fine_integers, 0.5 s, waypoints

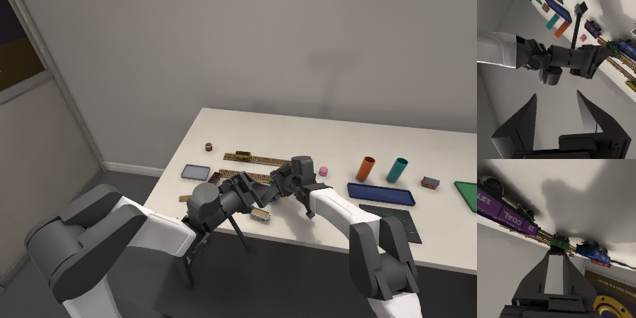R 663 38 43, 66 54 -52, -71 67 -22, 26. L 470 65 208, 86 -51 2, 34 55 -76, 75. Camera 35 23 714, 72 20 -66, 27 -96 0
66333,3764,4321,-9630,18928,2568,2594,47024,6460,20819,-2781,16320,-10928,7487

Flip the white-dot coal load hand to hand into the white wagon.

66334,3772,4374,-9638,18910,2571,4094,47028,6452,20821,-2775,16322,-10931,7436
